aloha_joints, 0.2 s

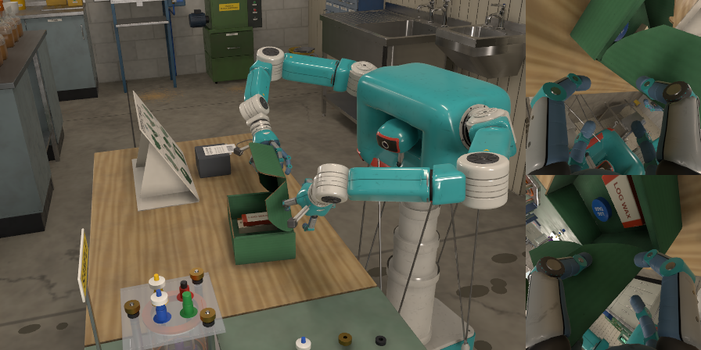R joints 90 61 -88 105 -50 34 34, 475 -71 150, 7 75 -65, -99 -4 -14, 67, tips 0 -41 123, 40 0 123, 0 40 123, -40 0 123. L joints 79 63 -74 89 -42 61 8, 499 155 151, -10 -74 -66, 95 -26 15, 72, tips 0 43 123, 43 0 123, 0 -42 123, -42 0 123. Torso joints 376. Base. Camera 1038 1151 777, -36 -83 -43, -91 41 -3
[1.382, 1.100, -1.294, 1.550, -0.727, 1.061, 0.146, 0.57, 0.000, 0.043, 0.123, 0.043, 0.000, 0.123, 0.000, -0.042, 0.123, -0.042, 0.000, 0.123, 1.572, 1.069, -1.528, 1.838, -0.879, 0.591, 0.602, 0.53, 0.000, -0.041, 0.123, 0.040, 0.000, 0.123, 0.000, 0.040, 0.123, -0.040, 0.000, 0.123, 0.376, 0.000, 0.000, 0.000]

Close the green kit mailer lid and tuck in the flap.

[1.369, 1.140, -1.292, 1.606, -0.730, 1.035, 0.161, 0.58, 0.000, 0.044, 0.123, 0.043, 0.000, 0.123, 0.000, -0.043, 0.123, -0.043, 0.000, 0.123, 1.577, 1.056, -1.530, 1.845, -0.884, 0.588, 0.606, 0.54, 0.000, -0.041, 0.123, 0.041, 0.000, 0.123, 0.000, 0.040, 0.123, -0.040, 0.000, 0.123, 0.376, 0.004, 0.002, -0.032]
